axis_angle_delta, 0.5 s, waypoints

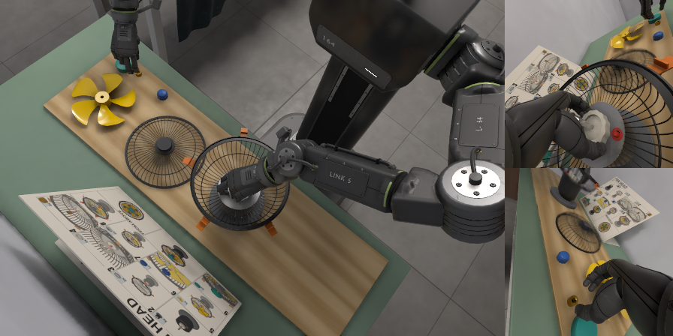R 379 -465 60, 0 0 -100, 76 64 0, 30, tips 13 18 104, 20 61 105, 5 61 105, -9 34 56, -18 33 50. L 468 -6 124, -1 1 -100, -75 66 1, 49, tips 13 -9 104, 20 -71 105, 5 -70 105, -8 -33 54, -18 -33 49. Base. Camera 721 147 947, -34 -18 -92, -66 74 10

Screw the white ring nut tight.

right position: 0.0 -0.1 0.0; gripper: 3.0; thumb: 0.0 0.0 0.0; index: 0.0 0.0 0.0; middle: 0.0 0.0 0.0; little: -0.1 0.0 -0.1
left position: 0.0 -0.1 0.1; rotation: -0.01 0.00 -1.00 36.9; gripper: 3.3; thumb: -0.3 -2.5 -0.5; index: -0.1 1.7 -0.2; middle: 0.0 1.5 -0.3; ring: 0.0 0.0 -0.4; little: 0.0 0.0 -0.3
base: 0.0 0.0 0.0
